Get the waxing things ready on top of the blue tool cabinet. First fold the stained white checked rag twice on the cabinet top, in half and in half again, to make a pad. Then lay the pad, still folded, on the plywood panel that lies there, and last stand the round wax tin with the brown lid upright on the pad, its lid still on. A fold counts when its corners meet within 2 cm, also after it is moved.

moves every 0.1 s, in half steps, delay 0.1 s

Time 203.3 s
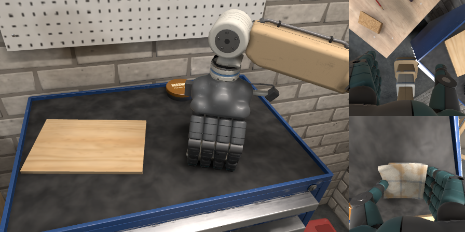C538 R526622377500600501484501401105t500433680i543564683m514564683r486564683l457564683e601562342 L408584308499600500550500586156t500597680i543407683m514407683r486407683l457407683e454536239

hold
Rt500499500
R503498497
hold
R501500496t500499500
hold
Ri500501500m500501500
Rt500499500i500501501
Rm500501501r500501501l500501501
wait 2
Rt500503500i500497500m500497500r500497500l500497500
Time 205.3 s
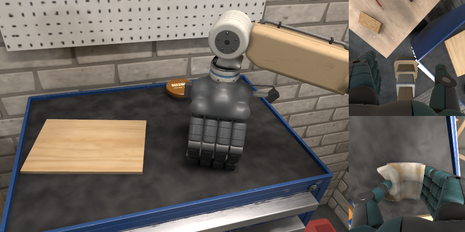C538 R526622375500600500485500401084t500445680i543555684m514555684r486555684l457555684e601562342 L408584308499600500550500586156t500597680i543407683m514407683r486407683l457407683e454535239

R501498490i500494500m500494500r500494500l500494500
R502498492t500504500i500495500m500495500r500495500l500495500
Ri500496500m500496500r500496500l500496500
Ri500496500m500496500r500496500l500496500
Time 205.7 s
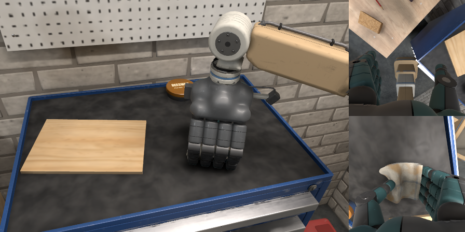C538 R526622374500600500484500401070t500453680i543549683m514549683r486549683l457549683e602563341 L408584307499600500550500586156t500597680i543407683m514407683r486407683l457407683e454535239

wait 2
Ri500498500m500498500r500498500l500498500
hold
R501498498496500501500t500500501
R501492496483500501500
R502490494472500504500
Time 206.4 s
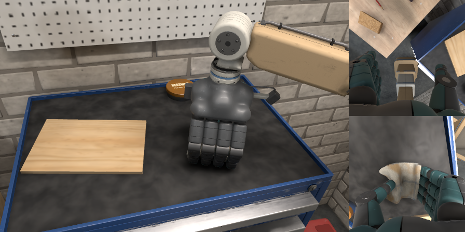C538 R526621374500600499485499401065t500454680i543545683m514545683r486545683l457545683e602563341 L409584307499600500550500586156t500597680i543407683m514407683r486407683l457407683e454535239

R502490499467500505500
R502494501469500506500
hold
hold
